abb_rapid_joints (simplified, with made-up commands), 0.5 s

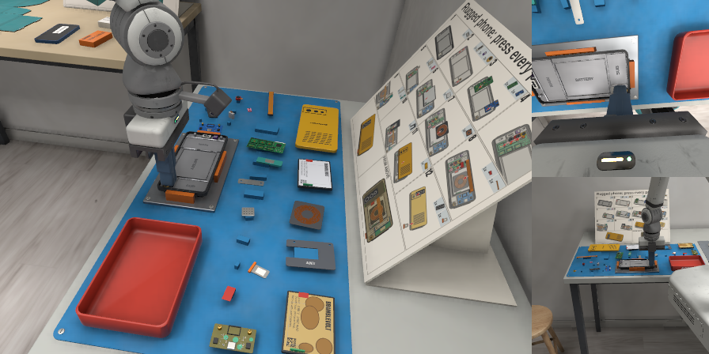R joints -21 39 125 0 16 39, 449 149 33, 0 0 -100, -31 -95 0, 0. Torso joints 545. Camera 502 -311 407, 17 75 -64, 98 -18 5
MoveAbsJ [-21.1,38.6,125.3,-0.4,16.3,39.2], v10, fine, tool0;
g_MoveTo 0.0;
Set_torso [545.0];

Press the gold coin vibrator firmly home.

MoveAbsJ [-21.1,38.9,125.2,-0.3,16.2,39.2], v10, fine, tool0;
